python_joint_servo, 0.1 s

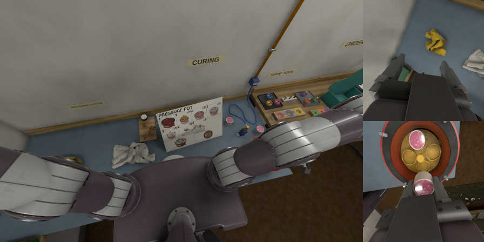R joints 85 39 19 103 1 19 -86, 94 -561 155, 0 0 -100, 1 -100 0, 48. L joints 65 14 -6 132 0 10 -50, 231 560 378, 21 46 -86, 30 -87 -39, 94. Torso joints 823. Base. Camera 5 -14 882, 49 -10 -87, -20 -98 0
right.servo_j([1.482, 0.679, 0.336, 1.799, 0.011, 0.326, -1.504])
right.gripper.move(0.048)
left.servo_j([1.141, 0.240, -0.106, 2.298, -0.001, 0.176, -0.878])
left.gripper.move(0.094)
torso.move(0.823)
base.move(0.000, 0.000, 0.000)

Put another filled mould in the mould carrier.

right.servo_j([1.482, 0.690, 0.339, 1.792, 0.012, 0.319, -1.505])
right.gripper.move(0.038)
